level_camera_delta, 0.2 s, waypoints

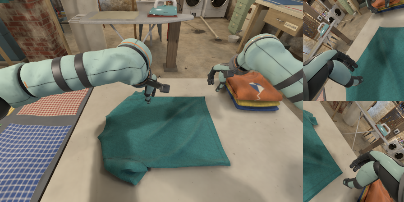R 243 336 433, -1 100 0, -26 0 97, 30, tips 12 18 105, 18 61 105, 3 61 105. L -5 320 350, 0 100 -1, -27 -1 -96, 24, tips 13 -21 104, 18 -58 106, 4 -58 105. Base. Head 0 28. Camera 451, 0 70 72, 100 0 0

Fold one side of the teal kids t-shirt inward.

R498506506500505499500t500500500i500500500m500500500 L481507532501493500500t500500500i500500499m500500500 B500500500
